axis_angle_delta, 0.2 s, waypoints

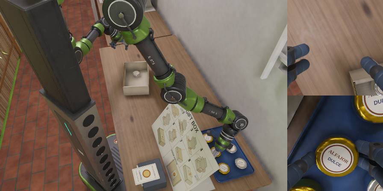R 254 -589 25, 0 10 -99, 100 6 0, 49, tips 0 -32 145, 12 33 147, -12 35 146. L 484 301 164, 31 18 -93, 38 -92 -6, 69, tips 0 44 145, 12 -43 147, -12 -42 147. Base. Camera -351 -675 1052, 49 46 -74, 65 -76 -4

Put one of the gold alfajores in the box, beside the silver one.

right position: 0.1 -0.1 2.1; gripper: 3.4; thumb: 0.0 1.1 -0.2; index: 0.0 -1.0 -0.1; middle: 0.0 -1.0 -0.1
left gripper: 7.0; thumb: 0.0 0.0 0.0; index: 0.0 -0.1 0.0; middle: 0.0 -0.1 0.0
base: 0.0 0.0 0.0
